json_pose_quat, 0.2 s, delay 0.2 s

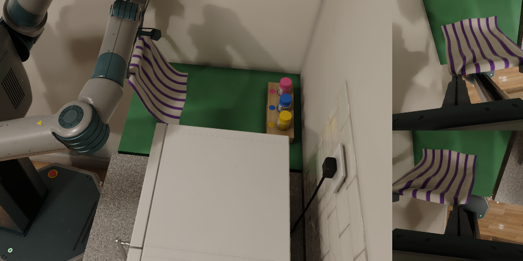R 410 221 1117, -18 8 -98, 15 -98 -11, 3. L 384 409 1118, -16 -7 -98, 14 -99 4, 3. Base. Camera 872 -596 2091, -15 56 -82, 96 28 1
{"right": {"position": [0.410, 0.221, 1.117], "rotation": [0.047, -0.992, -0.079, 0.088], "gripper": 0.003}, "left": {"position": [0.384, 0.409, 1.118], "rotation": [0.028, 0.994, 0.066, -0.084], "gripper": 0.003}, "base": [0.000, 0.000, 0.000]}

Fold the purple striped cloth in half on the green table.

{"right": {"position": [0.424, 0.218, 1.200], "rotation": [0.072, -0.990, -0.081, 0.093], "gripper": 0.005}, "left": {"position": [0.399, 0.411, 1.199], "rotation": [0.042, 0.993, 0.068, -0.083], "gripper": 0.004}}
